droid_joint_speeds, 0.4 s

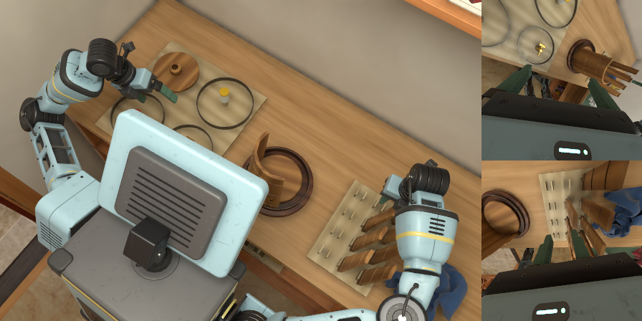R joints 134 50 -116 77 -66 91 15, 524 -379 1156, -2 8 -100, 15 -99 -8, 36. L joints 77 66 -24 118 105 -102 71, 392 309 1217, 25 -42 -87, 26 -84 48, 110. Torso joints 492. Base. Camera 22 -234 2292, 30 21 -93, 57 -82 0

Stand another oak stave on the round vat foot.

[-0.17, 0.06, -0.05, -0.05, -0.08, -0.19, 0.14, 0.68, 0.01, 0.00, 0.00, 0.00, 0.00, 0.00, 0.01, 0.00, -0.001, 0.000, 0.000, 0.000]
